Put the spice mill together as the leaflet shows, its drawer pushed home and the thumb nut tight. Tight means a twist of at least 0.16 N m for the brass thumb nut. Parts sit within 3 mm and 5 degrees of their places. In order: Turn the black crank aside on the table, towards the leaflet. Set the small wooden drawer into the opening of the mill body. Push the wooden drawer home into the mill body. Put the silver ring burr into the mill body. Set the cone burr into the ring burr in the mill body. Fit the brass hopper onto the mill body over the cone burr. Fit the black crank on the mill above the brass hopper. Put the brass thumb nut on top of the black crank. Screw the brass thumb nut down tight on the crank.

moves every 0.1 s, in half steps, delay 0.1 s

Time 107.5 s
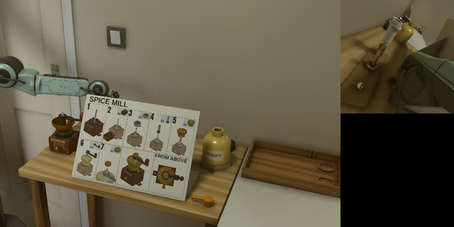C525 R466707607502600499591498459028t522523629i522589630m508553589r487548580e351634618

hold
hold
R500500500
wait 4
R500510500t500504500i500496500
R500522502t500505500i500495500
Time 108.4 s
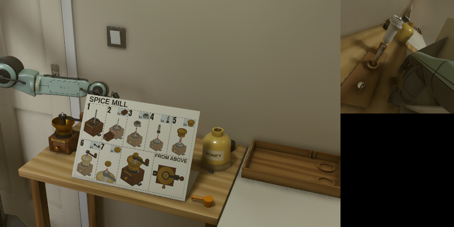C525 R466708607502600499591497458028t522523629i522589630m508553589r487548580e351634618

R498526502t500505500i500495500
R498524500t500504500i501495500
R498518500i501495500
R500508500t500502500i501495500
R502502500t500502500i500495500
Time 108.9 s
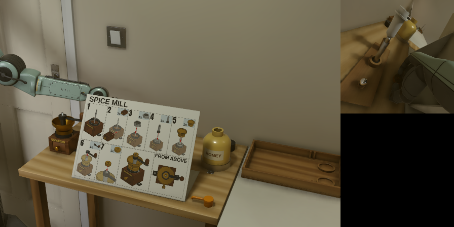C525 R466714607502600499591498458018t522530629i523581630m508553589r487548580e353632618

Rt500503500i500495500
Rt500503500i500495500
Rt500504500i501495500
Rt500501499i500498499
Rt500504498i501496498m500500497r500500497
